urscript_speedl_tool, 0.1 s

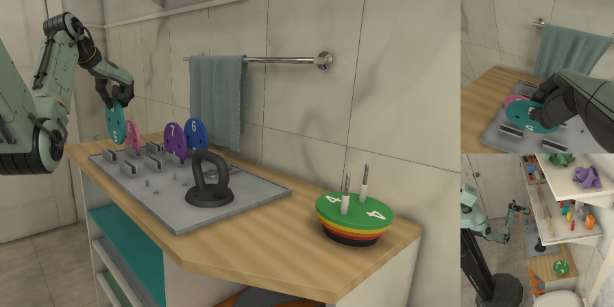R -356 134 969, -22 90 37, 82 -4 57, 4, tips 19 43 148, 32 65 150, 9 66 150, -13 50 68. Base. Camera 345, 0 29 96, 100 -1 0

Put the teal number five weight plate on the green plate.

speedl(in_tool([-0.193, 0.089, -0.145, -0.07, -0.01, 0.23]), a=5)
rq_move(255)
set_thumb([0.000, 0.000, 0.000])
set_index([0.000, 0.000, 0.000])
set_middle([0.000, 0.000, 0.000])
set_ring([0.000, 0.000, 0.000])
set_base([0.000, 0.000, 0.00])
